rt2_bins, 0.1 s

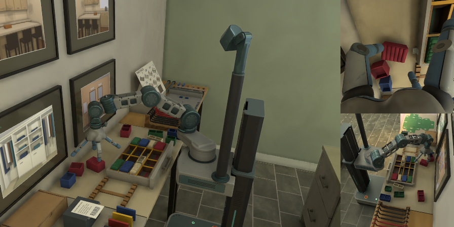R 615 161 885, 0 0 -100, -66 75 0, 98, tips 0 -59 158, 124 0 138, 0 59 158, -124 0 138. Base. Camera -83 1344 1749, 22 -88 -41, -96 -28 7

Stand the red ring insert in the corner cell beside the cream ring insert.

0 130 128 128 128 127 143 97 128 128 128 128 128 128 128 128 128 128 128 128 128 128 128
